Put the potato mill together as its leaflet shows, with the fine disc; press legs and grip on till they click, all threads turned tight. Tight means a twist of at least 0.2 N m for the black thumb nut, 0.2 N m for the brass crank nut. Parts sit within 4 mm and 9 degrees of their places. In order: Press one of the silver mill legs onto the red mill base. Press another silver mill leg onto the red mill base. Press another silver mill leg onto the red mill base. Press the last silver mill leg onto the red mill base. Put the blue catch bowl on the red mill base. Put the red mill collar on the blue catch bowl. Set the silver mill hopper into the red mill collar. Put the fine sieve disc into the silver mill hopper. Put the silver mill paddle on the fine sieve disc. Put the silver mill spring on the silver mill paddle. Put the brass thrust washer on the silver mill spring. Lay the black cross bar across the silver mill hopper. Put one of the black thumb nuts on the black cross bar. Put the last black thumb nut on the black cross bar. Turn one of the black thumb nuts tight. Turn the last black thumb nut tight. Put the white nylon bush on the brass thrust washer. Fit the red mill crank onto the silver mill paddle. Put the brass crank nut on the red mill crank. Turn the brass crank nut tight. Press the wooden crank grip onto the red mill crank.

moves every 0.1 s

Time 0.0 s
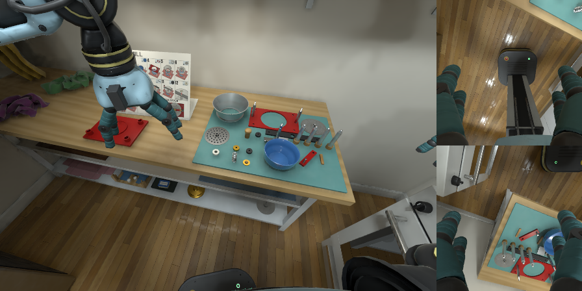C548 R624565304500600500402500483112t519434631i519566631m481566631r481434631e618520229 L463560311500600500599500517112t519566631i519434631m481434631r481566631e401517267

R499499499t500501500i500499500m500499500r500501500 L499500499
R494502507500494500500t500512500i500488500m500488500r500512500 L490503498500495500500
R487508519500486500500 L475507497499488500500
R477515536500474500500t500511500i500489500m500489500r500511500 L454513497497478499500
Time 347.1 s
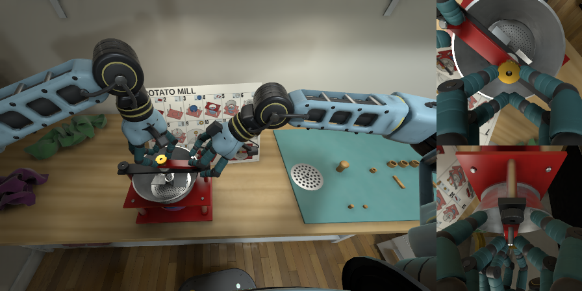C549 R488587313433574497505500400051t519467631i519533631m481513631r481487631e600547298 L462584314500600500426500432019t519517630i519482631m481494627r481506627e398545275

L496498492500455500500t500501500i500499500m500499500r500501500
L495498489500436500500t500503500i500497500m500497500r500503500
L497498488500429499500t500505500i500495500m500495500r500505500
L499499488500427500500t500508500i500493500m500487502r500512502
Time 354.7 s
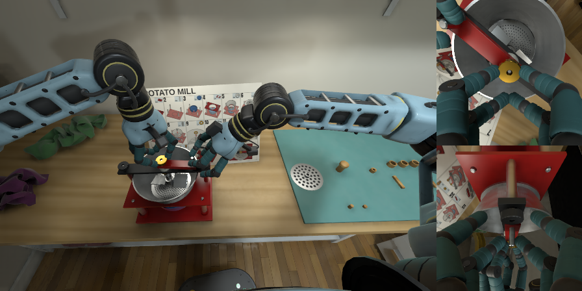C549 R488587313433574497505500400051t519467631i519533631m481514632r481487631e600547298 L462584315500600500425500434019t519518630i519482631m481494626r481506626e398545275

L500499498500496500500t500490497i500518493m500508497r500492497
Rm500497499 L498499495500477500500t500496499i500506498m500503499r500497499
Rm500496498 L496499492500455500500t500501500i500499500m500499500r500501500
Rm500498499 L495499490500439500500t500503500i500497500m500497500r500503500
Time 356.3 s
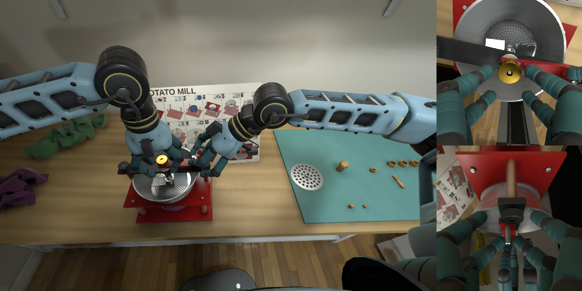C548 R488587313433574497505500400051t519467631i519533631m481512631r481487631e600547298 L467584307500600500594501534035t519526631i519474631m481475631r481525631e398538274

L509499504501432500500e509492505
L507499506501431500500
L506500508500431500500
L504500509500432500500
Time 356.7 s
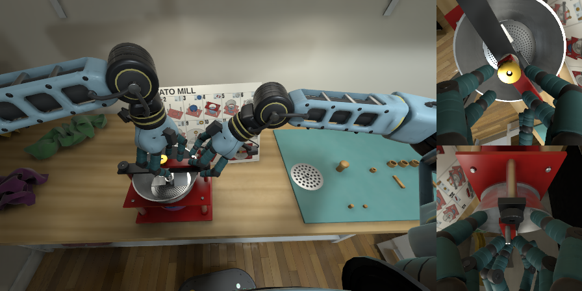C548 R488586313433574497505500400051t519467631i519533631m481512631r481487631e600547298 L469584310500600500539501592035t519526631i519474631m481475631r481525631e401535276

L502500509500432500500
L500499509500432500500
L498499509500432500500
L495499508500432500500e501491498
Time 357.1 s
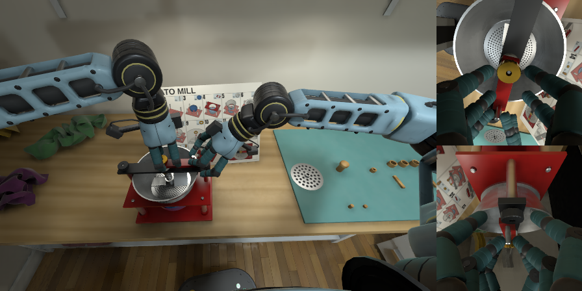C549 R488586313433574497505500400051t519467631i519533631m481512631r481487631e600547298 L469584313500600499459501591035t519526631i519474631m481475631r481525631e402533276

L493499507501432500500
L491500506501432500500
L491499504500432500500
L490500502500432500500
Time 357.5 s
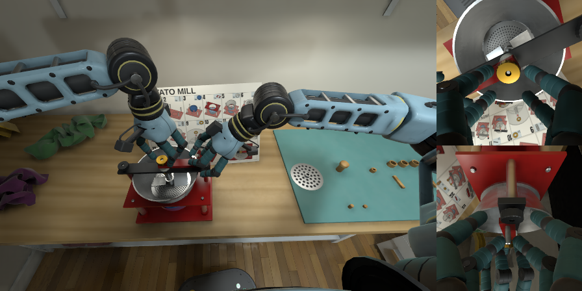C549 R488587313433574497505500400051t519467631i519533631m481512631r481487631e600547298 L466584316500600500406500533035t519526631i519474631m481475631r481525631e402531275

L490499501500436500500
L492500500500455500500
L496499499500476500500
hold
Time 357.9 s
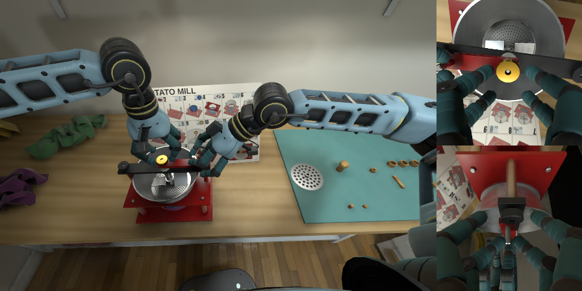C548 R488587313433574497505500400051t519467631i519533631m481512631r481487631e600547298 L464584316500600500401500484035t519526631i519474631m481475631r481525631e400529273

hold
hold
L501500499500502500500t500494500i500506500m500506500r500494500
L501500499500503500500t500497500i500503499m500502499r500498499
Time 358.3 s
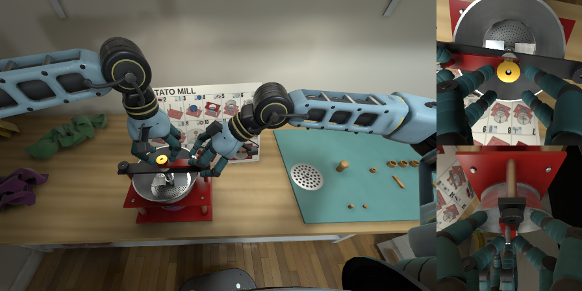C549 R488587313433574497505500400051t519467631i519533631m481512631r481487631e600547298 L464584316500600500401500483030t519523631i519476631m481477631r481523631e400529273

L501500499500503500500t500494498i500510497m500510497r500490497
L501499499500503500500t500495500i500505500m500505500r500495500
L501499498500504500500t500496501m500503501r500497501
L501499498500504500500t500503501i500497501m500502501r500498501
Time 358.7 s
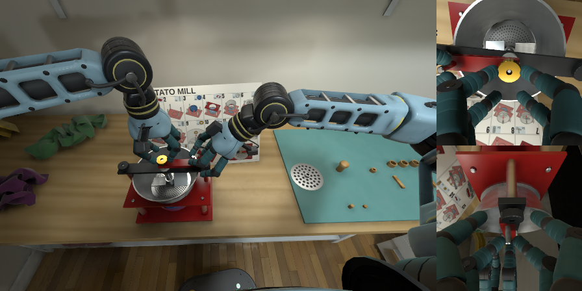C549 R488587313433574497505500400051t519467631i519533631m481512631r481487631e600547298 L465584316500600500401500488023t519519631i519480631m481482631r481518631e401529274

L501500498500504500500m500503501r500497501
L501500499500507500500t500495498i500507498m500506498r500494498
L504500499500526500500t500487497i500517495m500513495r500487495
L507500498501548500500t500482494i500524490m500520490r500480490e505503505
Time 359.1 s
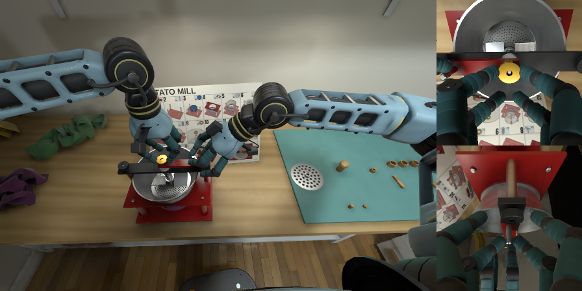C549 R488587313433574497505500400051t519467631i519533631m481512631r481487631e600547298 L465584316500600499400500499021t519518630i519482631m481488629r481512629e401530274

L509500496501564500500m500516492r500484492e505503505
L510499494500571500500i500524490m500511495r500489495
L509499492500572500500
L507499490500573500500
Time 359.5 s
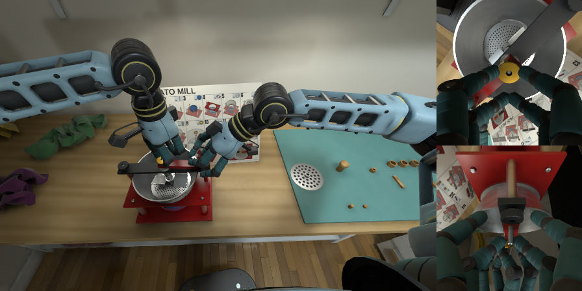C549 R488587313433574497505500400051t519467631i519533631m481512632r481487631e600547298 L469584314500600500437500578019t519517630i519482631m481494627r481506627e402531276

Rm500500499 L504500489500572500500
L502499488500572500500
Rm500500499 L500499487500572500500
Rm500500499 L498499488500573500500
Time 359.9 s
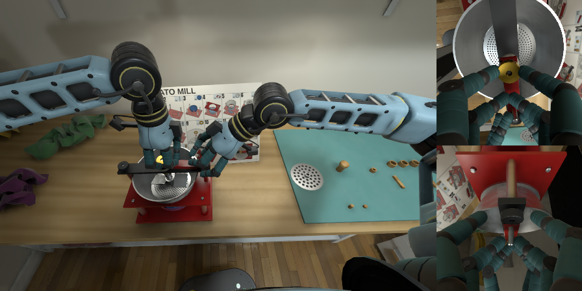C549 R488587313433574497505500400051t519467631i519533631m481513631r481487631e600547298 L470584310500600500519500598019t519517630i519482631m481494627r481506627e402535276

L496499488500573500500e494506497
Rm500498499 L494500490500572500500
Rm500498500 L492499491500572500500
Rm500497501 L490499493500572500500
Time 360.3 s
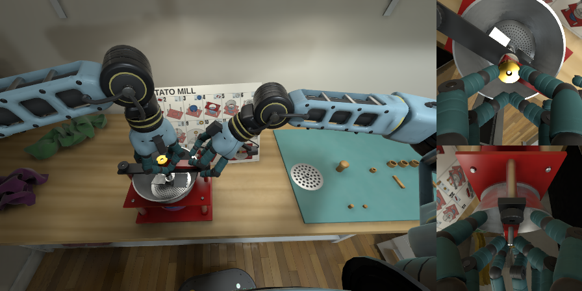C549 R488587313433574497505500400051t519467631i519533631m481513631r481487631e600547298 L468584307500600500587500549019t519517630i519482631m481494627r481506627e399537275

Rm500496501 L489499495500572500500
L488499497500572500500
Rm500498500 L488499500500573500500e493506495
Rm500501500 L489499502500573500500e493505495
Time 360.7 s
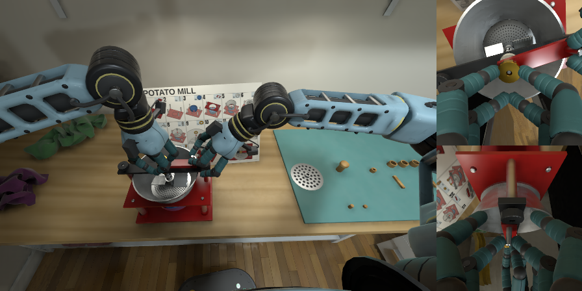C549 R488587313433574497505500400051t519467631i519533631m481510632r481487631e600547298 L464584307500600500594500465019t519517630i519482631m481494627r481506627e396540273

Rm500504499 L491499505500573500500
L492499506501572500500
Rm500504499 L494499508501572500500
L495499509500572500500
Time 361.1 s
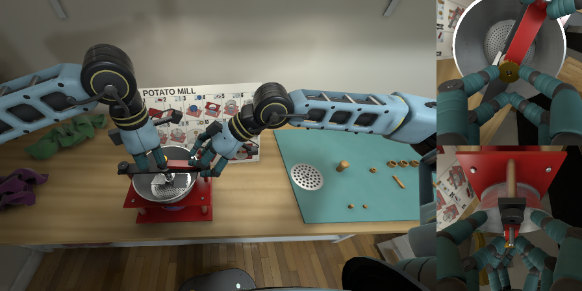C549 R488587313433574497505500400051t519467631i519533631m481515631r481487631e600547298 L461584310500600501534500406019t519517630i519482631m481494627r481506627e395543272

Rm500500499 L498499510500573500500
Rm500496500 L501499510500573500500e505503505
L503499509501573500500e507501506
L505499508501568500500
